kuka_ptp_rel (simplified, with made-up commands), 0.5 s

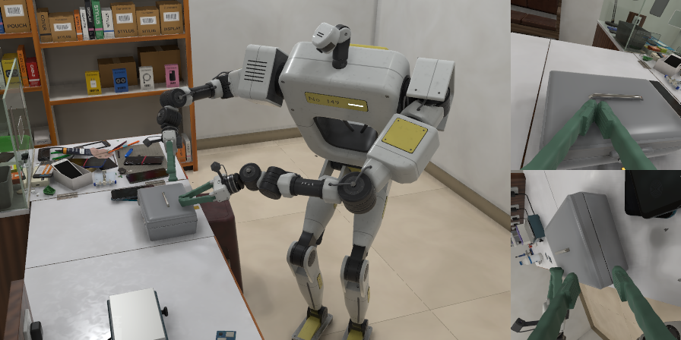R joints -28 42 64 115 -59 24 -49, 334 -558 102, 67 47 -57, -50 -29 -82, 47. L joints 86 -16 -94 77 4 -37 -117, 487 -406 101, 44 -83 -34, -86 -50 9, 0. Torso joints 317. Camera 1816 556 988, -80 -41 -43, -46 89 -1

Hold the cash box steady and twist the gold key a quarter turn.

R: PTP_REL {A1 1.15, A2 -10.27, A3 0.14, A4 6.54, A5 1.43, A6 -6.25, A7 15.62}
L: PTP_REL {A1 0.29, A2 0.03, A3 0.47, A4 0.46, A5 -0.52, A6 -0.41, A7 0.18}
L: GRIP(0.5)
